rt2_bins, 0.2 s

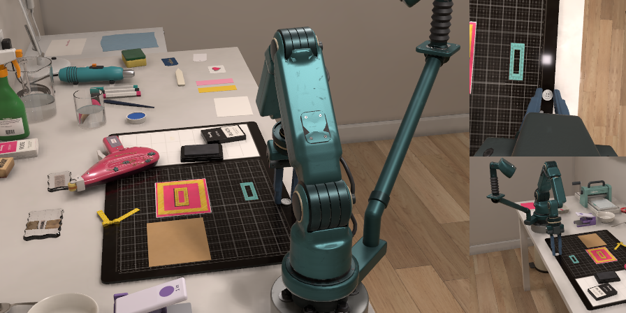R 220 -253 781, 19 -19 -96, -73 -69 -1, 21. Camera -383 700 1442, 54 -71 -45, -80 -59 -3

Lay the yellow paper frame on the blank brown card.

0 128 128 128 128 128 128 192
